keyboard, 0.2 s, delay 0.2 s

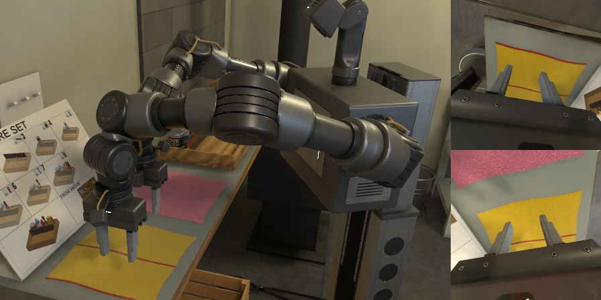R -182 565 926, 0 100 0, 96 0 -29, 50. L -195 540 714, 0 100 0, -95 0 30, 50. Base. Camera 638, 1 40 92, 100 -3 0

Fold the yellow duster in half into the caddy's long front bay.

L> a12 f7 w8
